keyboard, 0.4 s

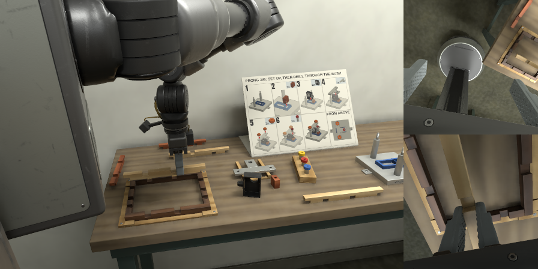R -84 426 717, 0 100 -1, -14 1 99, 15. L -464 45 661, 0 100 0, 93 0 37, 110. Base. Camera 525, -2 41 91, 100 5 0

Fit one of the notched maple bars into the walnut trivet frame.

R> f45 x15
